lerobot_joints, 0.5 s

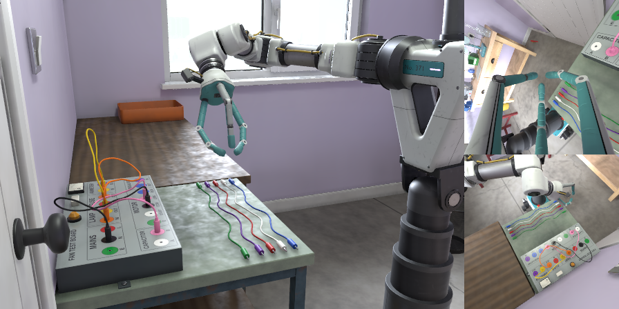R joints 99 64 -85 125 120 -53 148, 508 -54 244, 5 75 -66, -4 -66 -75, 21, tips 0 -16 200, 15 8 200, -15 8 200. Torso joints 313. Base. Camera 768 720 474, -31 -91 -29, -95 32 -1
{"j1.pos": 98.8, "j2.pos": 63.9, "j3.pos": -85.2, "j4.pos": 124.7, "j5.pos": 120.0, "j6.pos": -52.9, "j7.pos": 148.2, "grip.pos": 12, "thumb_x.pos": 0.0, "thumb_y.pos": -16.5, "thumb_z.pos": 199.6, "index_x.pos": 14.8, "index_y.pos": 8.1, "index_z.pos": 199.6, "middle_x.pos": -14.9, "middle_y.pos": 8.4, "middle_z.pos": 199.6, "t1.pos": 312.9, "forward.pos": 0.0, "left.pos": 0.0, "turn_left.pos": 0.0}

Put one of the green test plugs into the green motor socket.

{"j1.pos": 86.4, "j2.pos": 63.8, "j3.pos": -94.1, "j4.pos": 126.7, "j5.pos": 108.0, "j6.pos": -39.4, "j7.pos": 143.2, "grip.pos": 12, "thumb_x.pos": 0.0, "thumb_y.pos": -16.2, "thumb_z.pos": 199.8, "index_x.pos": 15.3, "index_y.pos": 8.1, "index_z.pos": 199.8, "middle_x.pos": -15.1, "middle_y.pos": 8.6, "middle_z.pos": 200.1, "t1.pos": 314.0, "forward.pos": -0.1, "left.pos": 0.0, "turn_left.pos": 0.0}
